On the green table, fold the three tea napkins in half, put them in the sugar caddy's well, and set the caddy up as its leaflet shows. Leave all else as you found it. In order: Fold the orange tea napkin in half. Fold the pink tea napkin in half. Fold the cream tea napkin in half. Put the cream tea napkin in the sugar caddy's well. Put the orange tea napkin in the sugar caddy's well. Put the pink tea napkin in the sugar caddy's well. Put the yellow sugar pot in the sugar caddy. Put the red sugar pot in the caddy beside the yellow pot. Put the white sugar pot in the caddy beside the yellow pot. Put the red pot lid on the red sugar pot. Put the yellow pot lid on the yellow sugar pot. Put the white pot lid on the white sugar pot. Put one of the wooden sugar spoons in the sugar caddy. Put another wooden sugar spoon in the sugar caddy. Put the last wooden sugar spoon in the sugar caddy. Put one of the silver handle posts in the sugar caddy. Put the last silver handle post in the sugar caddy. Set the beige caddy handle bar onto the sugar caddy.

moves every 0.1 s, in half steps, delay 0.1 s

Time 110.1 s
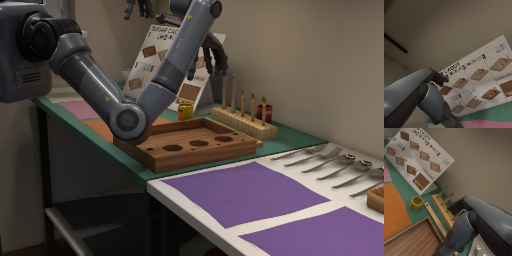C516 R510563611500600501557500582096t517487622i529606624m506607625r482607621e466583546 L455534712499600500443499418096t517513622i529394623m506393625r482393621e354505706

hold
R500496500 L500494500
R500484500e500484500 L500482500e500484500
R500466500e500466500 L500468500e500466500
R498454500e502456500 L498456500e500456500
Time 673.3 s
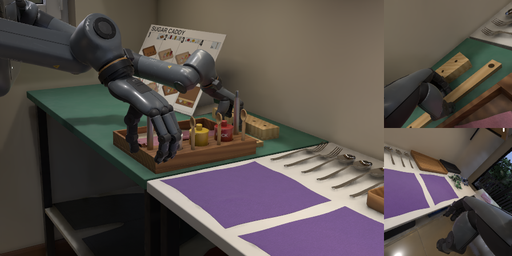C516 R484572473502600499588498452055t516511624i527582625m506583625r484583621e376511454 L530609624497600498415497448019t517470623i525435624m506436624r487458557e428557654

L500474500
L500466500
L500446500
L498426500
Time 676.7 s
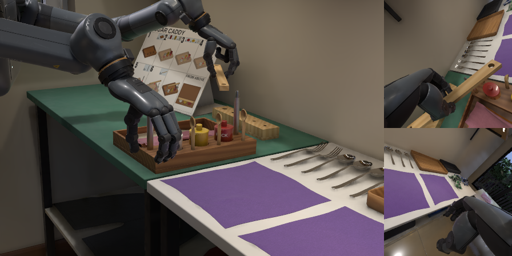C516 R484572473502600499588498452055t516511624i527582625m506583625r484583621e376511454 L521564606498600501400498503019t517470623i525435624m506436624r486457557e430543662

L483500468500528500500
L485500473500526500500
L483498470498528500500
L483500470498528500500
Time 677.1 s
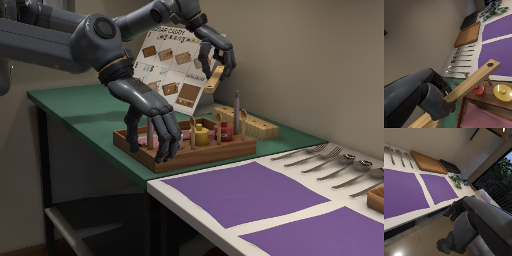C516 R484572473502600499588498452055t516511624i527582625m506583625r484583621e376511454 L517564600498600502403498523019t518470623i525435624m506435624r486457556e430543662

L483500470500528500500
L483500468500526500500
L483498468500526500500
L485498471500528500500
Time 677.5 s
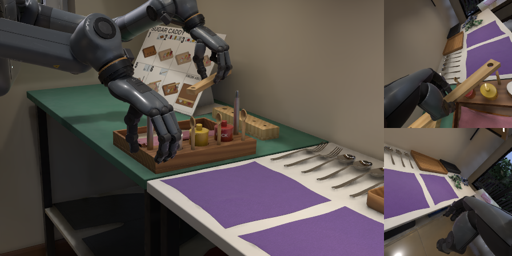C516 R484572473502600499588498452055t516511624i527582625m506583625r484583621e376511454 L514564593499600501410498543019t518470623i525435624m506435624r486457556e430544662

L485498471500528500500
L483500470500526502500
L483500470500526502500
L483500470500528500500
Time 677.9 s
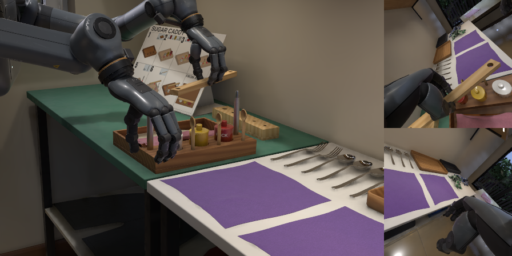C516 R484572473502600499588498452055t516511624i527582625m506583625r484583621e376511454 L511564587499600502419498559019t518470623i525435624m506435624r486457556e431544660

L483498470500528500500
L483498470500528500500
L485500471500526500500
L485504473500524500500
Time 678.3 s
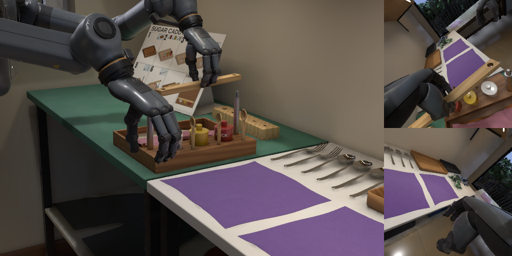C516 R484572473502600499588498452055t516511624i527582625m506583625r484583621e376511454 L507564580499600502435498576019t518470623i525435624m506435624r486457556e432543658

L486506475500524500500
L489510482500518500500
L494510489500510500500
L497508495
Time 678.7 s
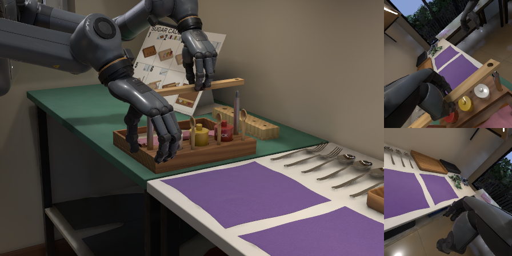C516 R484572473502600499588498452055t516511624i527582625m506583625r484583621e376511454 L504565574500600502449498586019t518470623i525435624m506435624r486457556e433543655

hold
hold
hold
Lt502477492
L500500502498502500500
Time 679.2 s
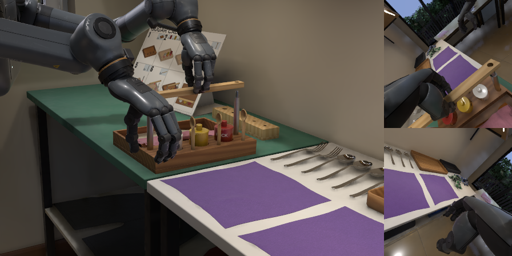C516 R484572473502600499588498452055t516511624i527582625m506583625r484583621e376511454 L503567574499600502450498587019t518470623i525435624m506435624r486457556e433544655

hold
L501502504498502500500
L502504502
L502506502498502500500
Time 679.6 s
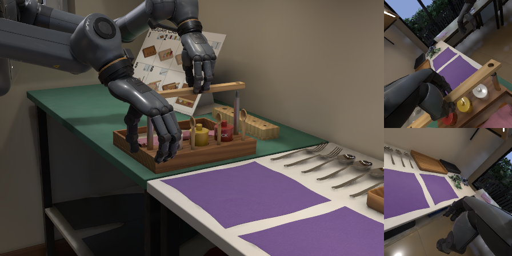C516 R484572473502600499588498452055t516511624i527582625m506583625r484583621e376511454 L503567574500600501451499587019t517470623i525435624m506435624r486457556e433544655

L500506502
L500508502
L500508500
L500508500
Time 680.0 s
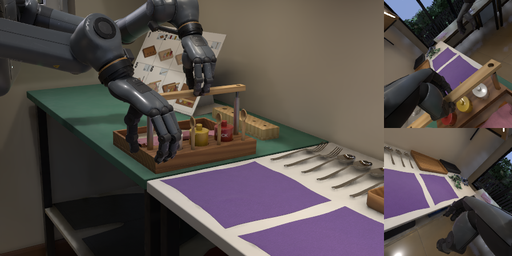C516 R484572473502600499588498452055t516511624i527582625m506583625r484583621e376511454 L504569574500600500452500588019t517470623i525435624m506435624r486457556e432545656

L500508500
L500508500
L500508500
L498508500e501496504
